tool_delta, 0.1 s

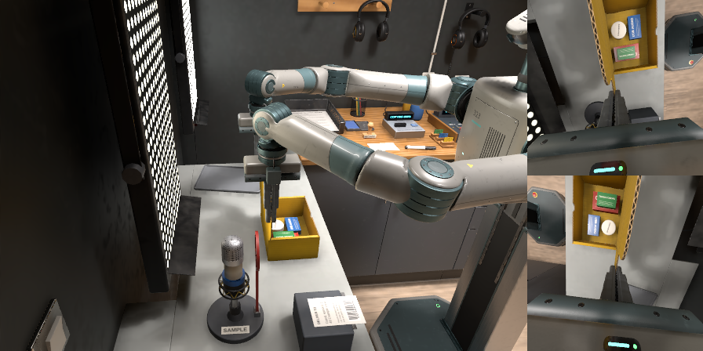R -6 567 1034, 0 100 0, -99 0 -11, 2. L 23 567 759, 0 100 0, 100 0 10, 2. Base. Camera 754, 0 51 86, 100 -1 0

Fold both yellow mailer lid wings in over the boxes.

R500499500500500502501 L500500500500500498502 B500500500
